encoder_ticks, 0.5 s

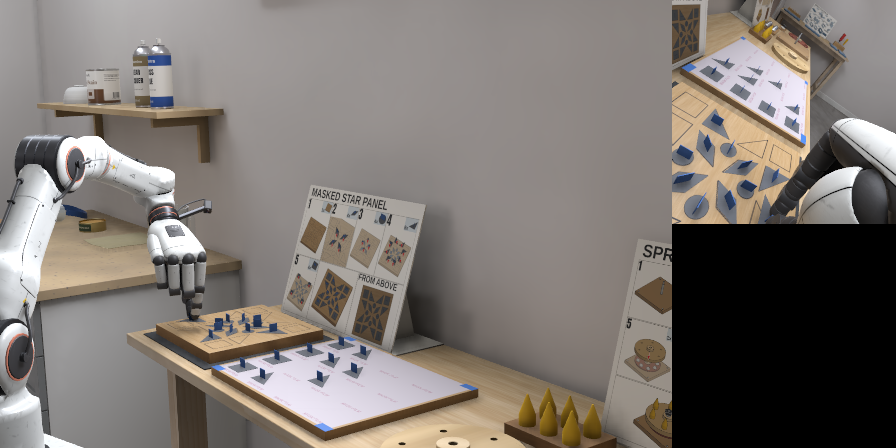R joints -23 33 76 -76 132 92, 587 93 66, -4 -10 -99, -44 -89 10, 0, tips 22 57 176, 23 74 178, 9 64 89, -14 61 80, -31 59 72. Torso joints 411. Base. Camera -714 -1311 563, 78 61 -17, 61 -79 -3
1785,2419,2912,1183,3549,3095,0,22,57,176,23,74,178,9,64,89,-14,61,80,-31,59,72,411,0,0,2048

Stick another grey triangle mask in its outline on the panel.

1784,2427,2932,1216,3499,3143,0,23,66,173,25,66,175,9,63,89,-15,61,80,-31,59,72,411,0,0,2048
